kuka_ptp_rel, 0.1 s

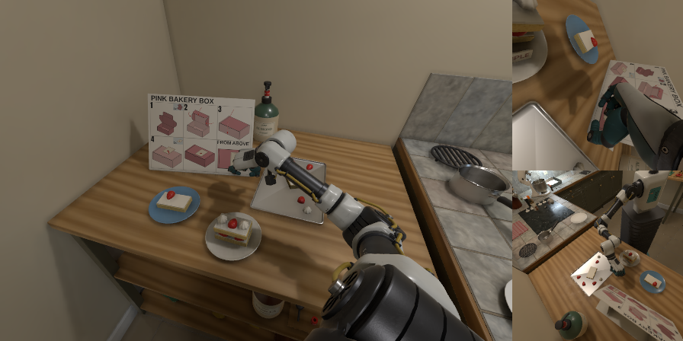R joints 13 55 101 59 -62 -39, 521 -470 930, 29 -29 -91, 76 65 3, 17, tips 17 25 106, 17 69 108, 6 43 74, -10 40 66, -22 39 59. Torso joints 335. Base. Head -45 37. Camera 75 -66 1446, 54 -55 -64, -70 -71 3

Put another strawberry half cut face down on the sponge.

PTP_REL {A1 -0.29, A2 0.31, A3 0.26, A4 0.12, A5 0.25, A6 0.25}
GRIP(16.3)
SET_base({forward -2.4, left 1.2, turn_left -0.64})
